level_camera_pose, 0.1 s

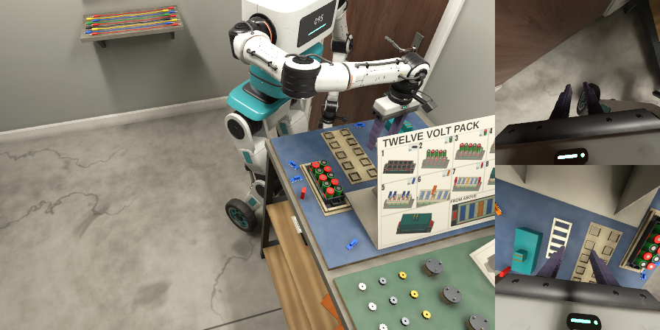R 415 721 748, -1 100 0, -91 -1 -41, 63. L 422 1303 1338, 0 100 0, -13 0 -99, 30. Base. Camera 1672, 0 74 67, 100 0 0
R604680437499600500409499459063 L605826584500600500487500401030 B500500500

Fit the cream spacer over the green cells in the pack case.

R615683441500600500405500470063 L605826585
